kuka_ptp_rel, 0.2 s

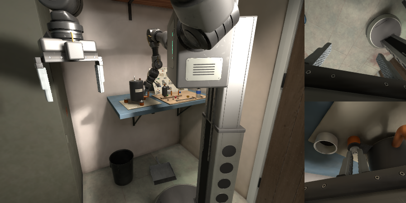R joints 135 60 132 117 32 -15 106, 305 -598 57, 45 -2 -89, 3 100 0, 13. L joints 135 44 -126 133 -67 22 -53, 402 299 283, 0 0 -100, -73 -69 0, 110. Torso joints 796. Base. Camera 206 650 356, 2 -96 -28, -100 -1 -3

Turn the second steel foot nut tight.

R: PTP_REL {A1 0.13, A2 -0.16, A3 -0.19, A4 0.10, A5 0.11, A6 0.08, A7 0.04}
R: GRIP(27.8)
L: PTP_REL {A1 -0.02, A2 0.02, A3 -0.02, A4 -0.04, A5 -0.01, A6 -0.01, A7 -0.06}
